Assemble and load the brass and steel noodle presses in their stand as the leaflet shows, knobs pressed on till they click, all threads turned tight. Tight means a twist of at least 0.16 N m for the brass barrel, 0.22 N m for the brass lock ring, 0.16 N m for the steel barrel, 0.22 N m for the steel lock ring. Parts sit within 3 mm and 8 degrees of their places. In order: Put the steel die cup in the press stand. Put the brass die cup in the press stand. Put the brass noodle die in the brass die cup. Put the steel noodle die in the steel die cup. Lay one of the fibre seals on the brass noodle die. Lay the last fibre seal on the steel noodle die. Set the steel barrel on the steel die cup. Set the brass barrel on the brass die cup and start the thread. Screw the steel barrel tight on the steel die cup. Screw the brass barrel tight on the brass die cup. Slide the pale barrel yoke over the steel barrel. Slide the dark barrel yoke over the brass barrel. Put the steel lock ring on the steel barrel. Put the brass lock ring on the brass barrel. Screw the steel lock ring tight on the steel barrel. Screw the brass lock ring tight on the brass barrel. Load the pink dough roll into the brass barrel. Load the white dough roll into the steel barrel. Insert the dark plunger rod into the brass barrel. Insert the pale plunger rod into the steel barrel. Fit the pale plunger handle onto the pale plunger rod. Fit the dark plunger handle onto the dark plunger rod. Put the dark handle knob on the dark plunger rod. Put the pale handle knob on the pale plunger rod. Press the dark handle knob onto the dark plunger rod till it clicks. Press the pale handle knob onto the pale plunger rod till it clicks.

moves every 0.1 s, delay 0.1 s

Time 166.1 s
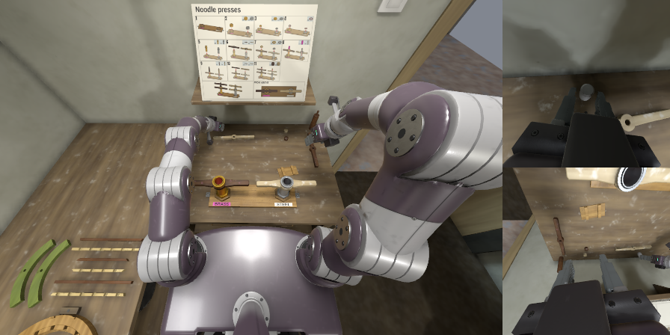C557 R562622359490590543403500478049e556532278 L455676437518570569597500475038e450599337 E500557

L502505505
L502502502
hold
hold
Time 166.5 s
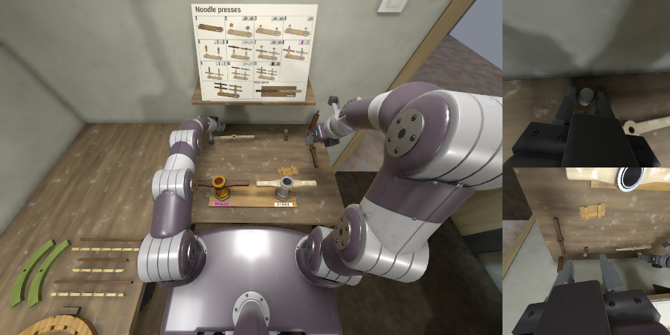C557 R562622359490590543403500478049e556532278 L456679439518570569597500475038e451604338 E500557

R500499499
L500499499500500500486
hold
hold
hold
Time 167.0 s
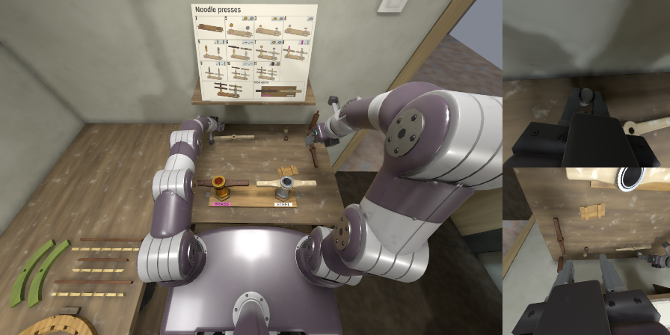C556 R562622359490590543403500478049e556532278 L456679439518570569597500475025e451605339 E500557

hold
L500499498500500500497
L500499498500500500496
hold
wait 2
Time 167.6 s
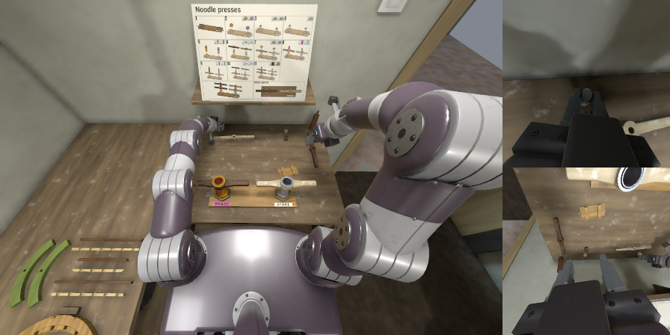C556 R562622359490590543403500478049e556532278 L456679439518570569597500475022e451605338 E500557

hold
R500498499 L500497498
R503493499500501500500 L501490496502500499500
R507490499 L502483493505500499500
R516501498500503500500 L503483487508500498500
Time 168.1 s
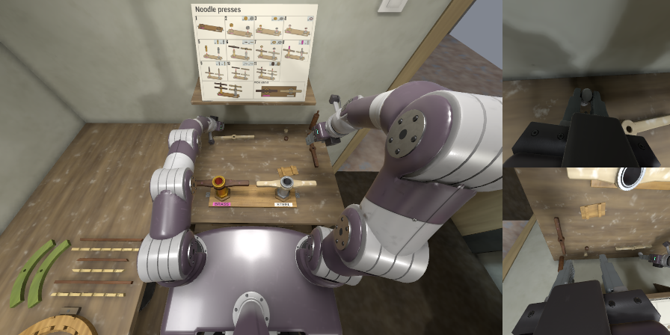C557 R563620359490590543402500478049e556532277 L456676438519568571597500475022e451603338 E500557

R523516498500505500500e504501506 L504487483511499497500e501501474
R525528499500506500500 L504490485514499496500
R522534499500506500500 L505490489516499496500
R515532499500505500500e507505513 L507485490515498496500e505523469
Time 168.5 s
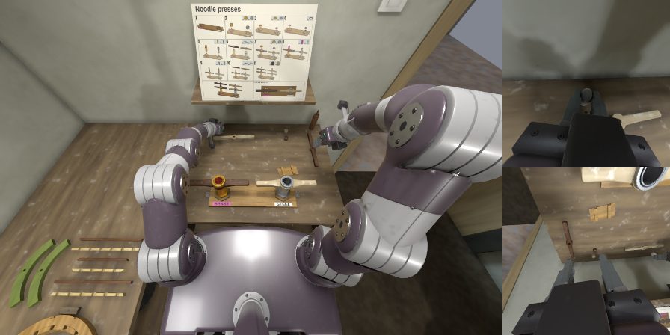C556 R572627359493590543401499485049e558533282 L458671433520554582597500476022e451603328 E500557

R507524498500504499500e504505509 L510479487513498497500e506509474
R503513498e503504509 L508471476e505478476
R500505498e502502505 L504464463498499500500e503449475
R500500498e500501502 L492463455492500502500e498435475
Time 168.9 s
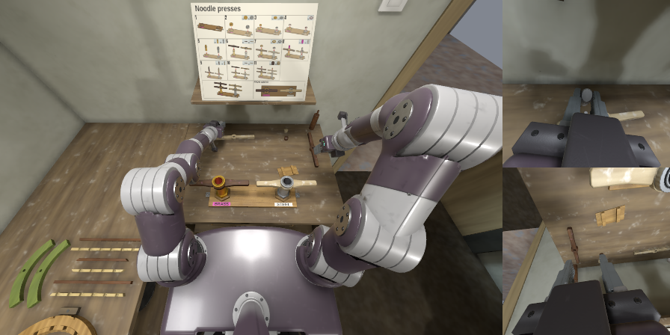C557 R575636359495590543401500490049e561537287 L461661424519541589598500479022e454605314 E500557

L477469451488501503500
L471472452486501503500
L474472454486500503500
L491466458486500503500
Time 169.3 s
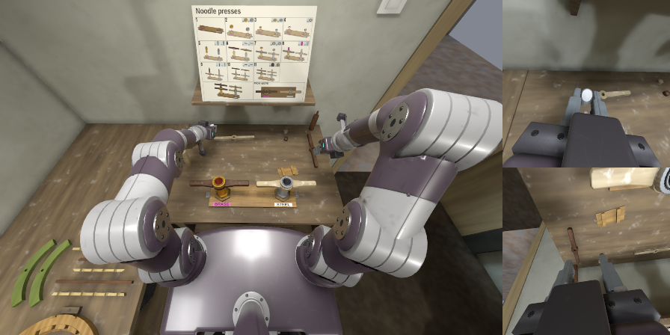C556 R575637359495590543401500490049e561538288 L454650407518554582598501479022e451579304 E500557

L514459463486500502500
L528459471488500502500
L533466480491501502500
L534470487492501502500
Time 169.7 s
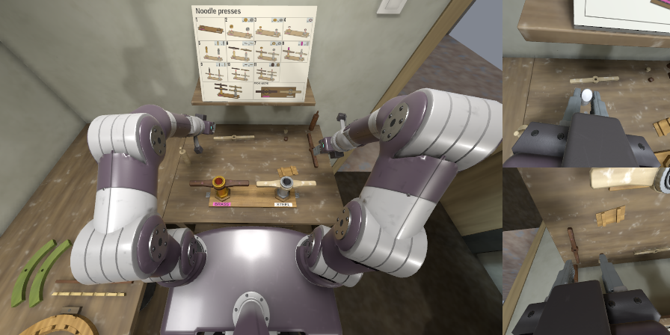C556 R575637359496590543401500490049e561538288 L459633391515569570598500479022e453553296 E500557

L532474490494501501500
L530478492496501500500
L528479493497500500500
L529479493498500500500
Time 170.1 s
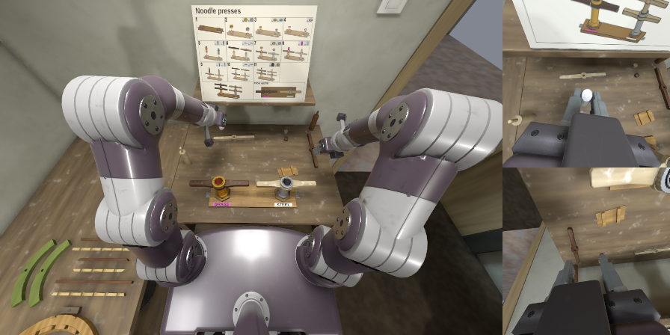C556 R575637359496590543401500490049e561538288 L472622387514575565598500479022e459537295 E500557

L536475490
L544471487499500500500
L550473481500499500500
L554479475501497500500
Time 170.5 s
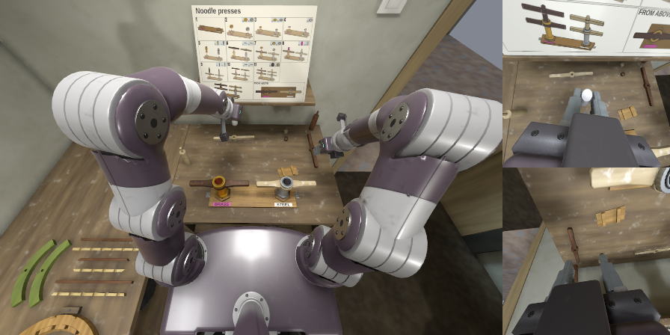C556 R575637359496590543401500490049e561538288 L488612382513576564598500479022e464533289 E500557

L555490468502495499500
L553500462503492499500
L548511458503489499500
L542520457504488499500
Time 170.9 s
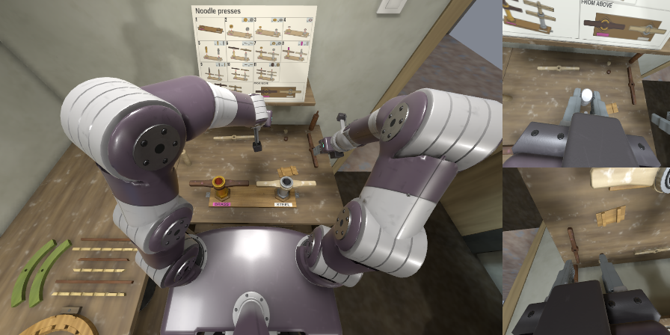C556 R575637359496590543401500490049e561538288 L511609369507573568599501489022e471532282 E500557

L537529455504488499500
L534533454504488500500
L532535455503489500500
L530535457501490500500
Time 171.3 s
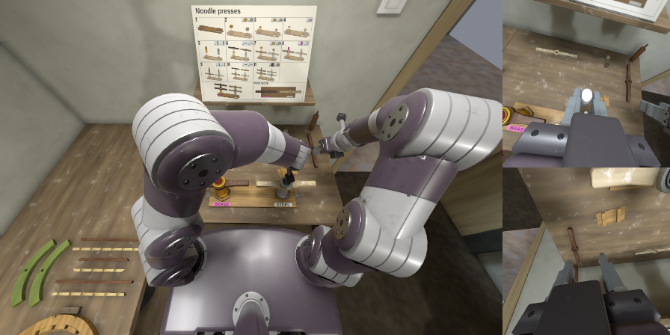C556 R575637359496590543401500490049e561538288 L527621351494569573600501507022e485536280 E500557

L525535462500491500500
L518531471499493500500
L509527482498496499500
L503523491
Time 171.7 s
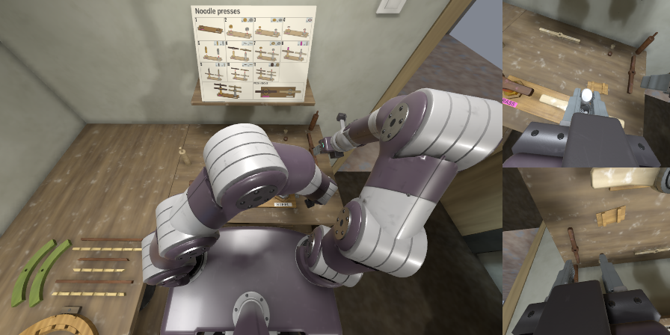C556 R575637359496590543401500490049e561538288 L538635337486568572598500519022e501544278 E500557

L500515497
L499507499499500500500
hold
hold
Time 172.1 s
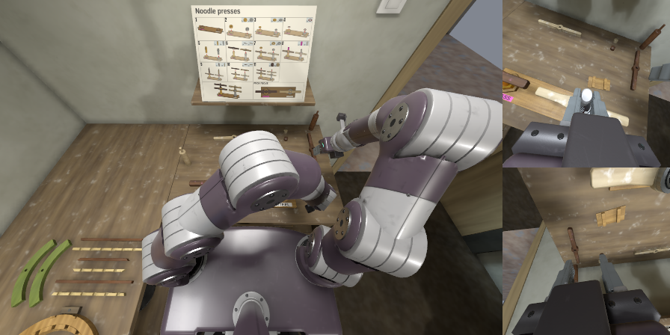C556 R575637359496590543401500490049e561538288 L538640336485569571598500520022e505548278 E500557

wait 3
L499499499
hold
R498499500
L498499499
hold
hold
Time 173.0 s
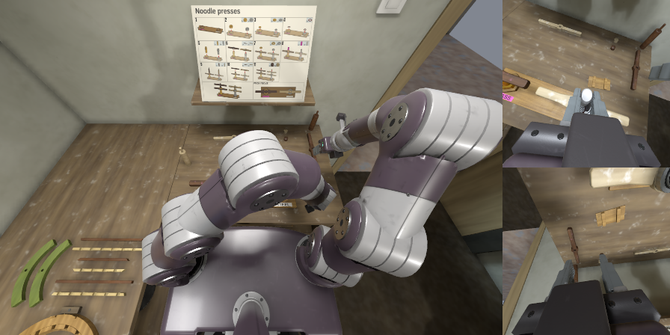C556 R575638360496590543401500490049e561538288 L538640336485569570598500520022e505548278 E500557

L500500498
L501505495
L502510492
L501512494
L500512497
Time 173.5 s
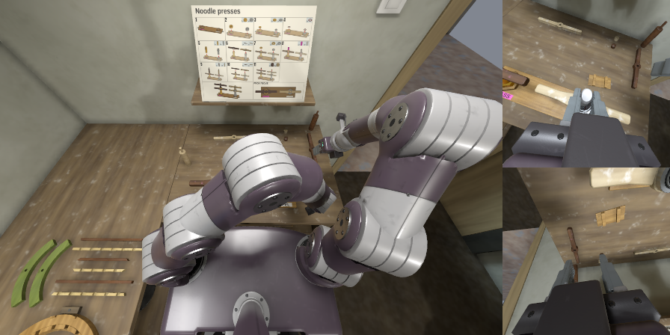C556 R575637360496590543401500490049e561538288 L539643334485569570598500520022e507549278 E500557

L499514499
L498514499
L499508499
L499502499500500500520
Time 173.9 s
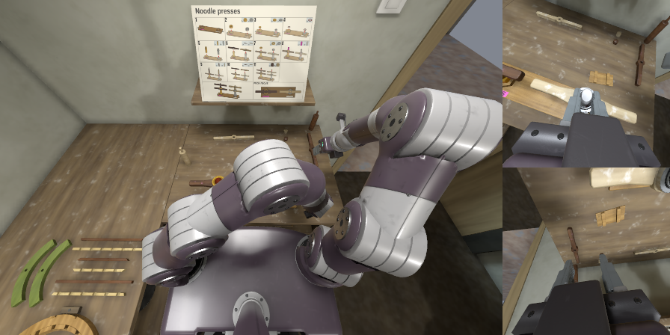C556 R575638359496590543401500490049e561538288 L539649334485569570598500520022e510552279 E500557

hold
hold
hold
hold
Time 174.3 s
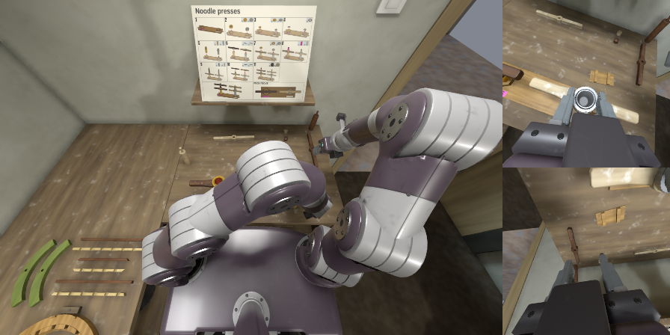C556 R575637360496590543401500490049e561538288 L539650334485569570598500520042e511553279 E500557

hold
hold
hold
hold
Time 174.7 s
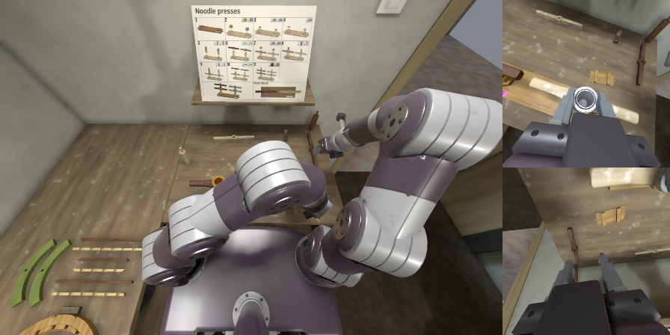C556 R575637360495590543401500490049e561538288 L539650334485569570598500520042e511553279 E500557

hold
R500491503502500500500 L494490501499500499500
R503484510503501500500 L486481504498500499500
R508486525505501500500 L468479510496499499500
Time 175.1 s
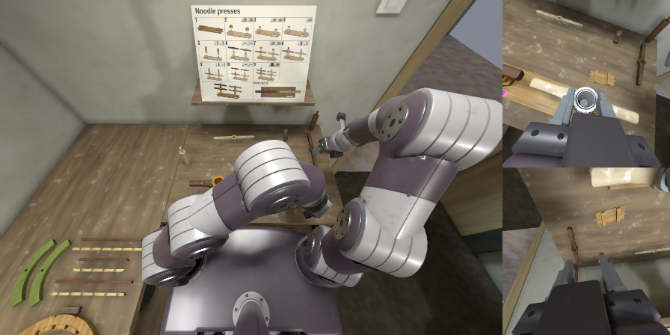C556 R575637360495590544401500490049e561538288 L539649334485570570598500520042e509551279 E500557

R513495541506501501500 L451484517494499499508
R518503553509501501500 L440490521492498499500
R520508557511501500500 L436496522491498499500
R520512557512502500500 L435498521491498498500
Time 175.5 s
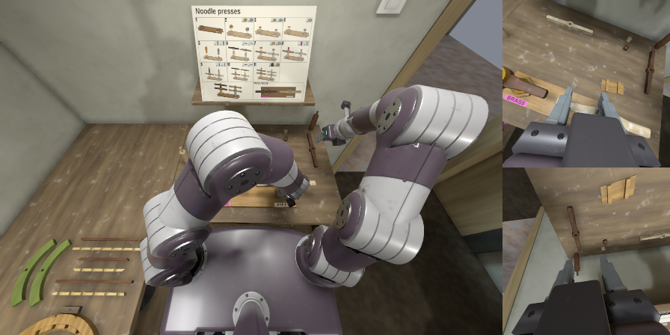C556 R579633373495586550400499491049e565542296 L523642339487575565598500521050e494541282 E500557

R519513557513502501500 L434499520491497498500
R517515556513502500500 L434500520490497498500
R516517556513502500500 L434500521490497498500
R514520556513502500500 L434500521490497498500
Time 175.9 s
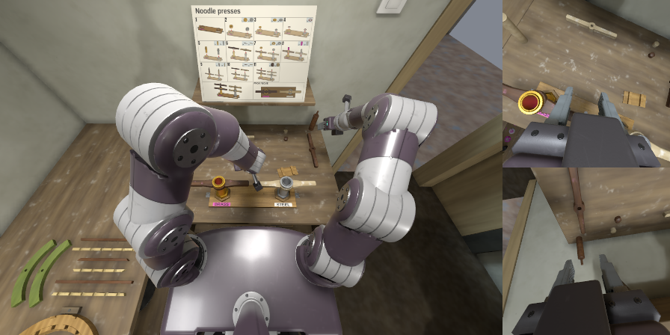C556 R589640401495576565400500493049e571556311 L493642349488584552597499524050e477536287 E500557

R511522554512502500500 L435500521490497498500
R507521546510502500500 L436500521491498498500
R503520537509501499500 L437499521491498498500
R501516527 L436499521491497498500
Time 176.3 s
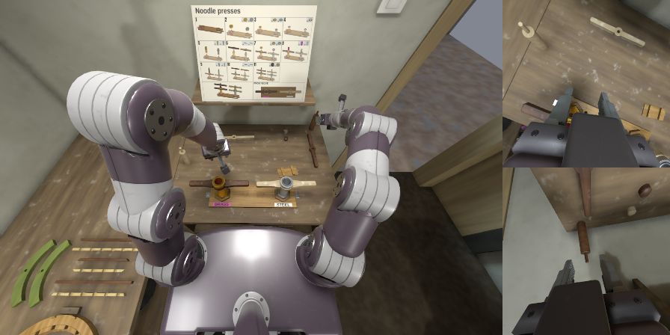C557 R593649423496566575400499496049e575577323 L465642357490592538596499527050e463535292 E500557

R500511517 L436500521491498498500
R499506509502501500500 L434502522492498498500
R499501503 L436506522492498499500
L443511520493498499500
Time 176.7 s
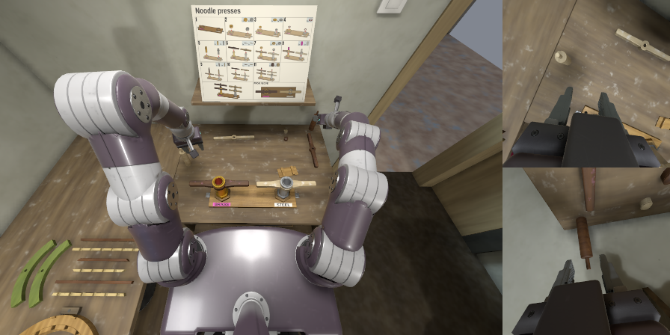C557 R594655432497562578400500496049e576587328 L438643366493597525596499530050e450540301 E500557

L454516517495499499500
L472519512497499500500
L488520506
L497513502
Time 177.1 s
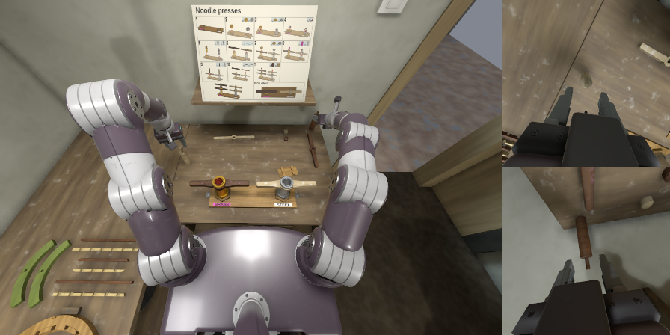C557 R594655432497561579400500496049e576587328 L420648372495598517595499531050e440549311 E500557

hold
hold
hold
hold
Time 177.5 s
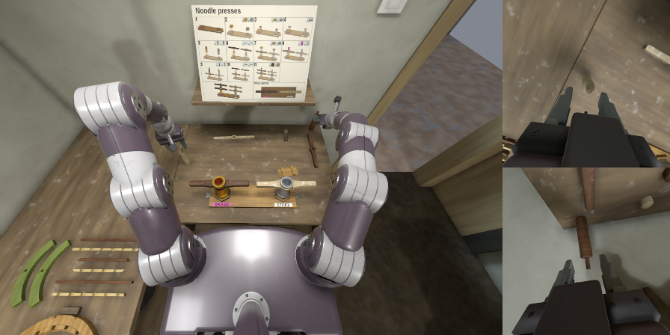C557 R594655432497561579400500496049e576587328 L418652374494598517595500532050e439551313 E500557

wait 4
R500499498
R501499498
hold
hold
hold
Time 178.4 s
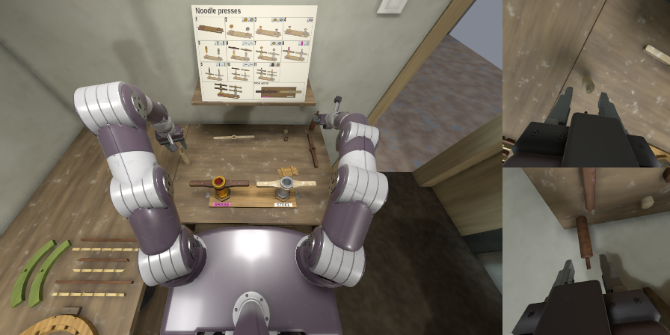C557 R594655432497561579400500496049e576588328 L419652374494598517595500532050e439551313 E500557

R499507510 L501511500
R498515522 L502523501
R498519525 L501529504
R499516521 L500528504
